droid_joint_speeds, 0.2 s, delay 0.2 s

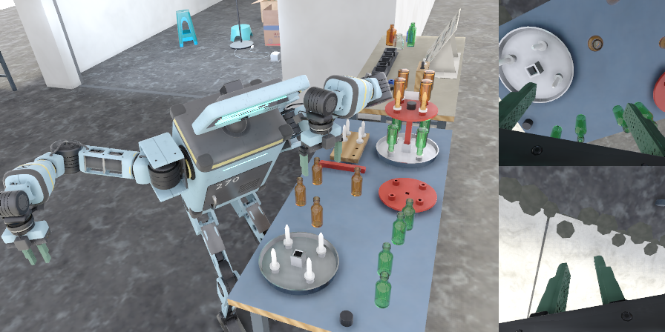R joints 109 133 -70 101 102 -96 -5, 134 -688 159, 1 0 -100, 41 91 1, 32. L joints 156 36 -86 109 -57 102 -103, 408 142 292, 0 0 -100, 0 100 0, 110. Torso joints 308. Base. Camera 1263 -502 995, -76 36 -54, 49 87 -11

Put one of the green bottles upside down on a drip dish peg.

[0.00, 0.00, 0.02, 0.02, 0.00, -0.01, 0.02, 0.71, -0.15, 0.18, -0.06, -0.03, -0.20, 0.02, -0.19, 0.36, 0.000, 0.000, 0.000, 0.00]
